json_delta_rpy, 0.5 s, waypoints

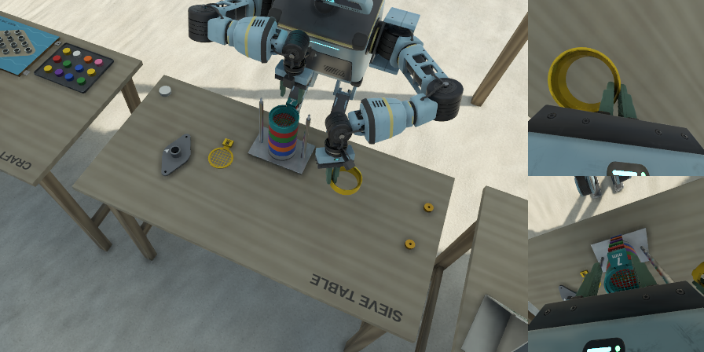R 373 -3 236, 0 0 -100, 6 100 0, 53. L 567 226 138, 23 13 -97, 52 -85 0, 9. Base. Camera 1266 298 1241, -48 -21 -85, -42 91 1

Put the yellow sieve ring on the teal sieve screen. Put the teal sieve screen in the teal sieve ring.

{"right": {"position": {"x": 0.1, "y": -66.1, "z": 34.1}, "rotation": {"roll": 0.0, "pitch": 0.1, "yaw": -30.8}}, "left": {"position": {"x": -23.7, "y": -91.3, "z": 68.1}, "rotation": {"roll": 0.1, "pitch": 0.2, "yaw": -29.0}, "grip": 0.00}, "base": {"forward": 0.7, "left": 0.3, "turn_left": 0.0}}
